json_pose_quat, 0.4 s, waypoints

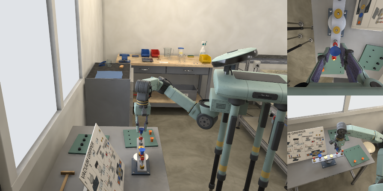R 592 268 202, 0 0 -100, 94 34 0, 29. Base. Camera 345 1441 860, 19 -91 -36, -98 -22 4
{"arm": {"position": [0.592, 0.268, 0.202], "rotation": [0.001, 0.574, 0.819, -0.001], "gripper": 0.029}, "base": [0.000, 0.000, 0.000]}

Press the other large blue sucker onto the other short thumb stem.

{"arm": {"position": [0.592, 0.268, 0.177], "rotation": [0.001, 0.574, 0.819, 0.000], "gripper": 0.001}}
